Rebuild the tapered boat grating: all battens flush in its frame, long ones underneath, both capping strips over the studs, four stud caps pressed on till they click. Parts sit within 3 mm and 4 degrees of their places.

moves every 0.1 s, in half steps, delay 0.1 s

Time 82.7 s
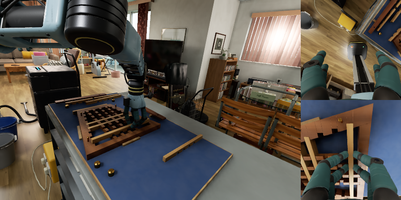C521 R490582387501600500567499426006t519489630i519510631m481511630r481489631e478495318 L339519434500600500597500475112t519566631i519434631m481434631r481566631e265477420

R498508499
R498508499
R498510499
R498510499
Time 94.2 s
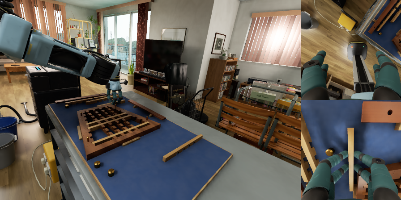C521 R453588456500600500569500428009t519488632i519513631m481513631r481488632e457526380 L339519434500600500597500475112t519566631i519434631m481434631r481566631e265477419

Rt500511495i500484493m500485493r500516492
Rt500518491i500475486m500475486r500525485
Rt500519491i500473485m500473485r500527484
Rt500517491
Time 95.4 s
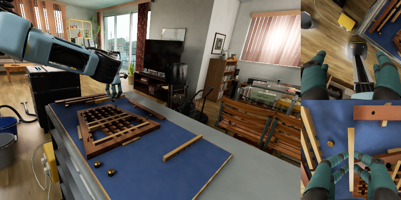C521 R453577450500600501569500428006t519490630i519512631m481512631r481490630e463523375 L339519435500600500597500475112t519566631i519434631m481434631r481566631e265477419

R507488359498504501500
R505496353496504501500
R505498360496504501500
R502500373496504501500
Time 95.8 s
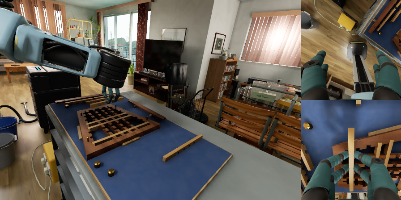C521 R455574428501600501567500426006t519490630i519512631m481512631r481490630e474521356 L339519434500600500597500475112t519566631i519434631m481434631r481566631e265477419

R501508406
R501516442
R498524471
R499528488
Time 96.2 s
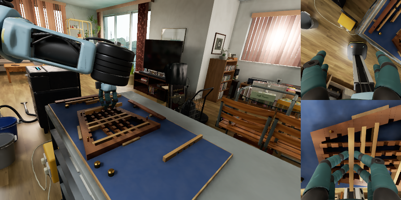C521 R455577413501600500566500425005t519490630i519512631m481512631r481490630e479516340 L339519434500600500597500475112t519566631i519434631m481434631r481566631e265477419

R499528496498500501500
R499522496
R499514496
Rt500516492i500473484m500473484
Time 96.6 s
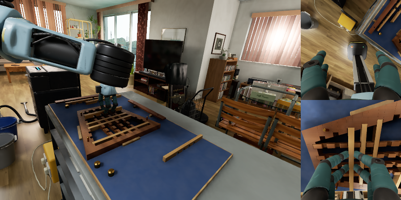C521 R455581412501600499566499425005t519490630i519512631m481512631r481490630e478517340 L339519434500600500597500475112t519566631i519434631m481434631r481566631e265477420

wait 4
R498498499
hold
R496498499
hold
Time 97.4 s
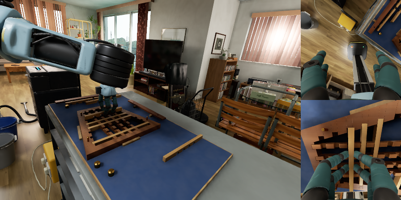C521 R455581412501600499566499425005t519490630i519512630m481512631r481490630e478517340 L339519434500600500597500475112t519566631i519434631m481434631r481566631e265477419

hold
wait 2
R500500500500498500500
R500502500500494500500
R498502501
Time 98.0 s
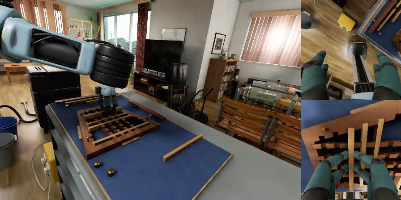C521 R455581413501600499567499426005t519490630i519512630m481512631r481490630e478517340 L339519434500600500597500475112t519566631i519434631m481434631r481566631e265477419

R498504499
R498504499
R498506499
R498508499t500515493
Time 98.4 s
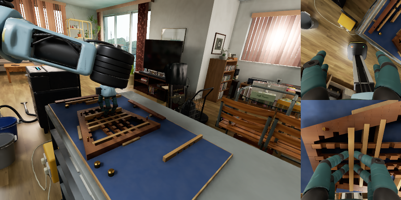C521 R455582413501600499568499427005t519490630i519512630m481512631r481490630e478517341 L339519434500600500597500475112t519566631i519434631m481434631r481566631e265477419

R499510498
R499512498
R499512498
R498512499
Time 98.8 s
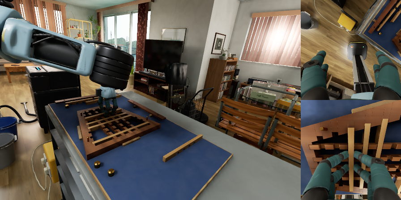C521 R455584413501600499568499427006t519490630i519512630m481512630r481490630e478518341 L339519434500600500597500475112t519566631i519434631m481434631r481566631e265477419

R498510499
R498510499
R499510498
R499508498
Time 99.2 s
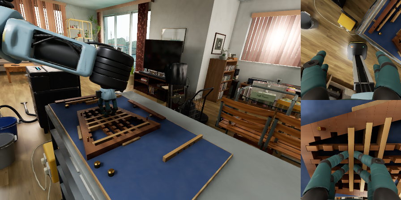C521 R455586413501600499568499427006t519490630i519512630m481512630r481490630e478519341 L339519434500600500597500475112t519566631i519434631m481434631r481566631e265477419

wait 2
R498500499t500512495i500479489m500479489r500520490
R498498499t500504498i500493497m500493497r500507497
Rt500499500i500501500m500501500r500499500
Rt500497500i500503500m500503500r500497500
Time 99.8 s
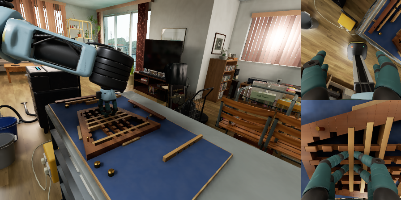C521 R455587413501600499568499427008t519489630i519513631m481513631r481489631e478519341 L339519434500600500597500475112t519566631i519434631m481434631r481566631e265477419

hold
R499496498
R499488498
R499478498t500498500r500498500
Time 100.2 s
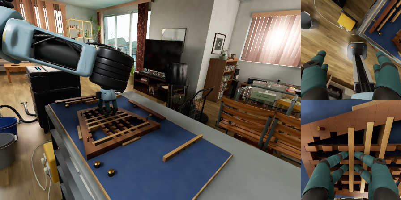C521 R455587413501600499568499427012t519487630i519515631m481515631r481487631e478519341 L339519434500600500597500475112t519566631i519434631m481434631r481566631e265477419

R499464498i500501500m500501500
R505454495t500498500r500498500
R525450485r500498500
R550454472
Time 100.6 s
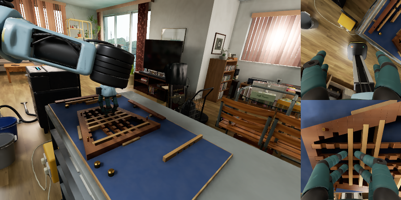C521 R456580412501600499568499427015t519484630i519516631m481516631r481484631e479516339 L339519434500600500597500475112t519566631i519434631m481434631r481566631e265477419

R580466457
R601480445500502500500m500501500
R613490438
R619496436
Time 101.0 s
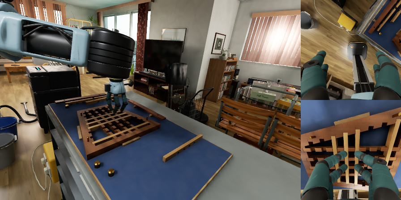C521 R469576405500600500568499427015t519484630i519516631m481516631r481484631e480510332 L339519434500600500597500475112t519566631i519434631m481434631r481566631e265477419

R621496435
R621498435
R621496435500502500500
R621498435
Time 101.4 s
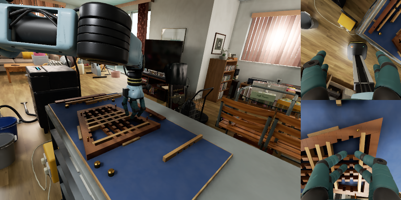C521 R490576395500600500568500426016t519484630i519516631m481517631r481484631e479502323 L339519434500600500597500475112t519566631i519434631m481434631r481566631e265477419

R619498434
R619498436501502498500
R619498434
R619498436
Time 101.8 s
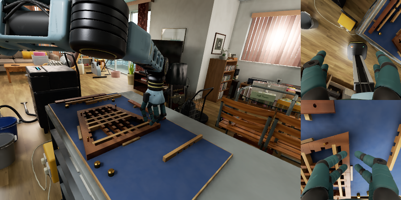C521 R511576385499600500567500426016t519484630i519516631m481517631r481484631e478498319 L339519434500600500597500475112t519566631i519434631m481434631r481566631e265477420

R619498434
R619498436499502498500
R612498440
R599498446
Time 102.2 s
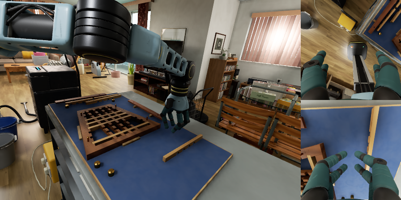C521 R534575373499600500566501425016t519484630i519516631m481517631r481483631e479502323 L339519434500600500597500475112t519566631i519434631m481434631r481566631e265477419

R570502460
R541504474
R517504487
hold
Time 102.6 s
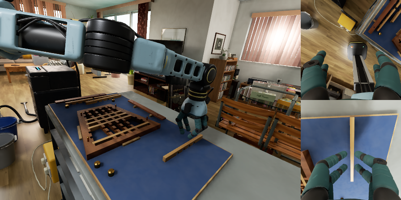C521 R544576368499600500566501425016t519484630i519516631m481517631r481483631e480506327 L339519434500600500597500475112t519566631i519434631m481434631r481566631e265477419

hold
hold
hold
R496506501
R496514501
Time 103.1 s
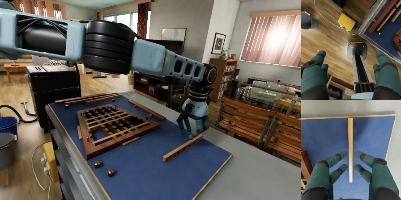C521 R544576368500600500566500425016t519484630i519516631m481517631r481483631e480507328 L339519434500600500597500475112t519566631i519434631m481434631r481566631e265477419

R496526499
R498534499
R498542499
R498544499
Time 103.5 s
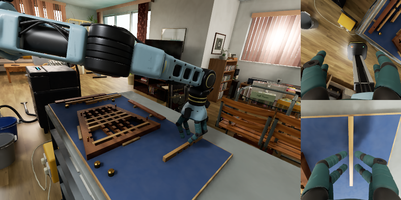C521 R544581368500600500566500425016t519484630i519516631m481517631r481483631e480508329 L339519434500600500597500475112t519566631i519434631m481434631r481566631e265477419

R498538499
R498528499
hold
hold
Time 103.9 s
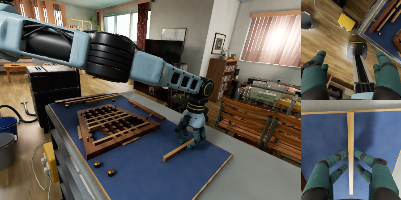C521 R544587368500600500566500425016t519484630i519516631m481517631r481483631e479512331 L339519434500600500597500475112t519566631i519434631m481434631r481566631e265477419

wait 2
Rt500503500i500496500m500496500r500504500
hold
Rt500503500r500504500
Rt500504500i500496500m500496500r500504500
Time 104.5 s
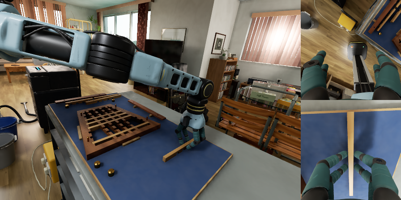C521 R544588368500600500566500425011t519486630i519514631m481514631r481486631e479512332 L339519434500600500597500475112t519566631i519434631m481434631r481566631e265477419

Rt500501500i500501500m500496500r500504500
Ri500497499m500497499r500503499
Rt500505498i500489496m500490496r500510496
Rt500510495i500482492m500483492r500517492
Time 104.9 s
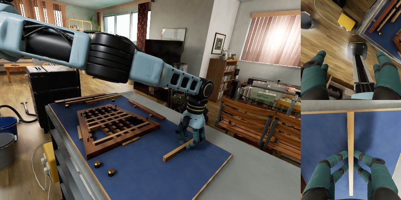C521 R544588368500600500566500425010t519487631i519513631m481513631r481488631e479512332 L339519434500600500597500475112t519566631i519434631m481434631r481566631e265477419

Rt500512495i500482491m500482491r500518491
R495494497i500483492r500518491
R495492495
R494492493
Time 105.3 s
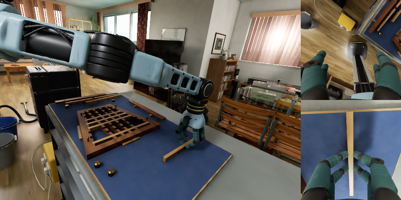C521 R544588368500600500566500425006t519488630i519511630m481511630r481489631e479512331 L339519434500600500597500475112t519566631i519434631m481434631r481566631e265477419

R493494491
R491498490
R492500492
R494504493
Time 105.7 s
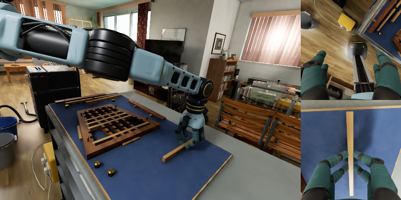C521 R543587367500600500566500425006t519488630i519511630m481511630r481489631e480510329 L339519434500600500597500475112t519566631i519434631m481434631r481566631e265477419

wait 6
R496498499
hold
hold
hold
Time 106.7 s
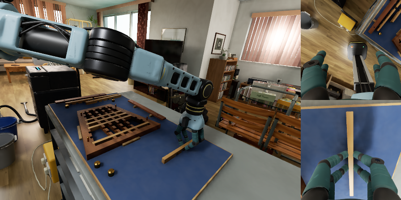C521 R543588366500600500566500425006t519488630i519511630m481511630r481489631e479510329 L339519434500600500597500475112t519566631i519434631m481434631r481566631e265477419

Rt500505498i500491496m500491496r500509496
R497496497t500499500i500499500m500499500r500499500
Rt500498500i500502500m500502500r500498500
Rt500498500i500503500m500503500r500498500
R498496499
R498494499
R498488499
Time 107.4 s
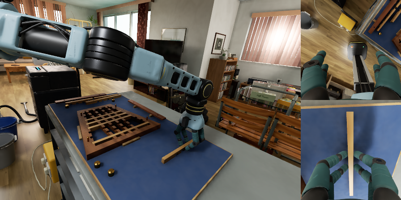C521 R543588366500600500566500425012t519486630i519514631m481515631r481486631e479510329 L339519434500600500597500475112t519566631i519434631m481434631r481566631e265477419

R496480499
R496468499
R498458499i500501500r500498500
R498452499t500499500m500501500
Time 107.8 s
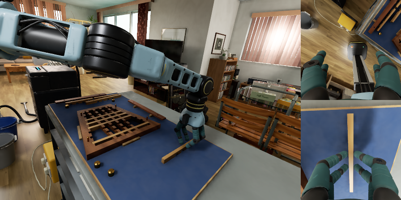C521 R543584366500600500566500425013t519486630i519515631m481515631r481486631e480509328 L339519434500600500597500475112t519566631i519434631m481434631r481566631e265477419

R498452499i500502500
R498462499t500498500r500499500
R498474499m500501500
R498486501t500499500
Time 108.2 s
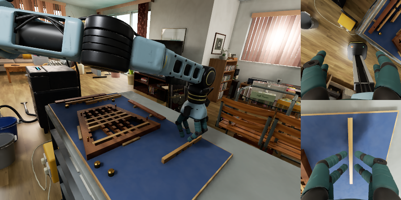C521 R543577366500600500566500425016t519484630i519516631m481516631r481484631e480505326 L339519434500600500597500475112t519566631i519434631m481434631r481566631e265477419

Rt500500501
hold
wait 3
R497504497
R495514497
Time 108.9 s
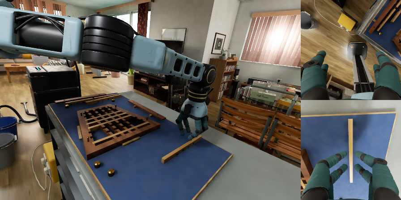C521 R543576366500600500566500425017t519484631i519517631m481516631r481484631e480505326 L339519434500600500597500475112t519566631i519434631m481434631r481566631e265477419

R495526497
R495536497
R497540497
R497542497
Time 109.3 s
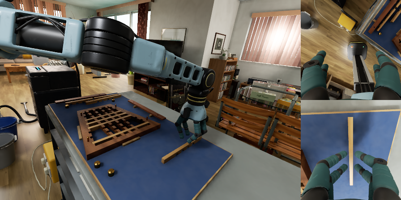C521 R543580366500600500566500425017t519484631i519517631m481516631r481484631e480507326 L339519434500600500597500475112t519566631i519434631m481434631r481566631e265477419

R498536499
R498528499
hold
hold
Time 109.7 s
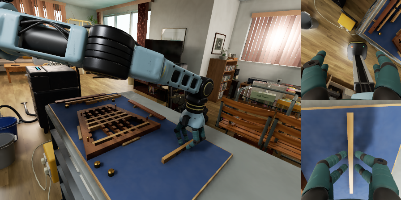C521 R543587366500600500566500425017t519484631i519517631m481516631r481484631e480510328 L339519434500600500597500475112t519566631i519434631m481434631r481566631e265477419

hold
hold
Rt500506500i500496500m500496500r500505500
hold
Rt500506499m500496500
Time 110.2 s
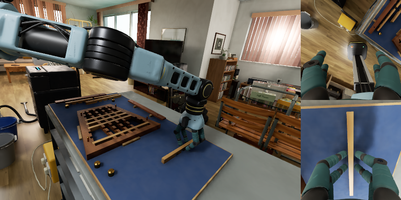C521 R543588366500600500566500425015t519485631i519516631m481516631r481485631e479510329 L339519434500600500597500475112t519566631i519434631m481434631r481566631e265477419

Rt500501499m500496500r500505500
Rt500504498i500495498m500495498r500505498
Rt500511495i500484493m500484493r500515493
Rt500518492i500475487m500475487r500524486
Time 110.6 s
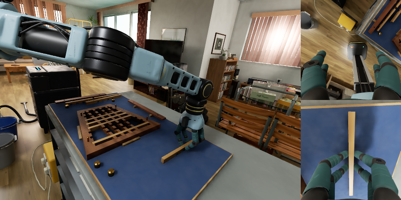C521 R543588366500600500566500425008t519489631i519514631m481513631r481489631e479510329 L339519434500600500597500475112t519566631i519434631m481434631r481566631e265477419

Rt500518491i500473485m500473485r500526484
R496494499r500526485
R496484499
R496470499r500525486
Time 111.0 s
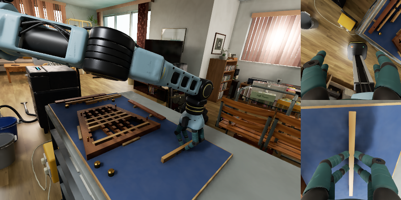C521 R543587366500600500566500425006t519491630i519513630m481512631r481490630e480509328 L339519434500600500597500475112t519566631i519434631m481434631r481566631e265477419

R496454499
R485444504
R464442512
R434450522
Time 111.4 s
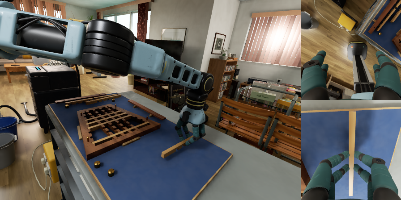C521 R542582367500600500566500425006t519491630i519513630m481512631r481490630e480506326 L339519434500600500597500475112t519566631i519434631m481434631r481566631e265477419

R404462535
R381478543e488452456
R370488546
R366496549
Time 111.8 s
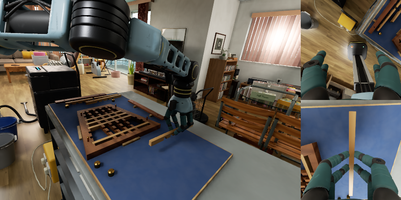C521 R526575373501600499566499425006t519491630i519513630m481512631r481490630e478495317 L339519434500600500597500475112t519566631i519434631m481434631r481566631e265477420

R364498550
R365498552
R367498551
R365500552501500502500
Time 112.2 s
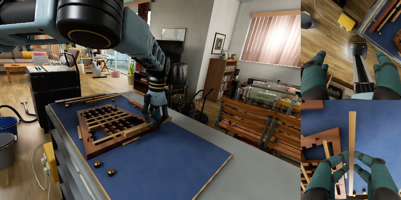C521 R504574381501600500566499425006t519491630i519513630m481512631r481490630e477492315 L339519434500600500597500475112t519566631i519434631m481434631r481566631e265477420

R365500552
R370500548
R382498545
R404502535t500516492m500473484
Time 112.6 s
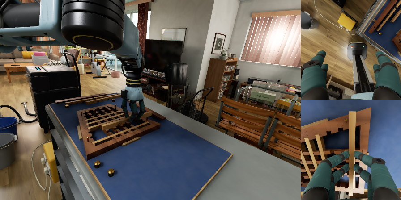C521 R485574389501600499566499425006t519491630i519513630m481512631r481490630e477494317 L339519434500600500597500475112t519566631i519434631m481434631r481566631e265477420

R436510522
R466520512
R487526504
R494528500
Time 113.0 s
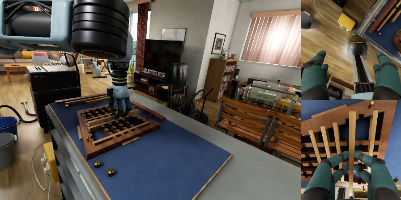C521 R473576393501600500566499425006t519491630i519513630m481512630r481490630e479499320 L339519434500600500597500475112t519566631i519434631m481434631r481566631e265477420

R498524499
R498518499
hold
hold
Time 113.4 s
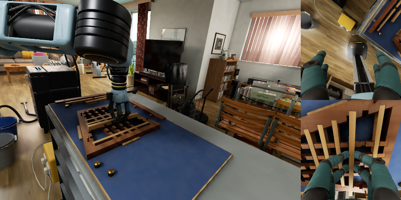C521 R472581394500600500566499425006t519491630i519513630m481512630r481490630e479501322 L339519434500600500597500475112t519566631i519434631m481434631r481566631e265477420

hold
hold
R498498499500496500500
R498500499500492500500
R496502499500490500500
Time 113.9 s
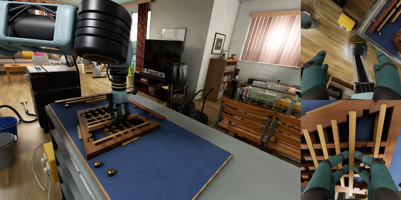C521 R472581394500600500566499425006t519491630i519513630m481512630r481490630e479501322 L339519434500600500597500475112t519566631i519434631m481434631r481566631e265477420

R498504499t500515493i500472484
R498504499
R498506499
R498508499
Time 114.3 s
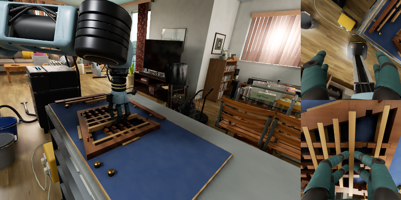C521 R472582394500600500570499428006t519491630i519513630m481512630r481490630e479501322 L339519434500600500597500475112t519566631i519434631m481434631r481566631e265477420

R498510499
R498510499
R498512499
R498512499
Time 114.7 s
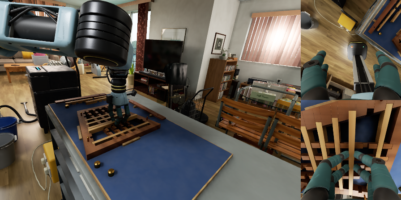C521 R472583394501600500570499428005t519491630i519512630m481512630r481490630e479502322 L339519434500600500597500475112t519566631i519434631m481434631r481566631e265477420

R498512499
R498512499
R498512499
R498508499
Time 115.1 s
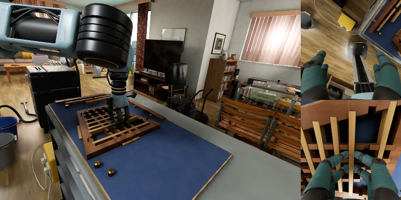C521 R472586394500600500569499428006t519491630i519512630m481512630r481490630e479503323 L339519434500600500597500475112t519566631i519434631m481434631r481566631e265477420

R498504499
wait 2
Rt500508497i500486494m500486494r500514494
R498498499t499500500i500501500m500500501r500500501
Rt500498500i500502500m500502500r500498500
Rt500497500i500503500m500503500r500497500
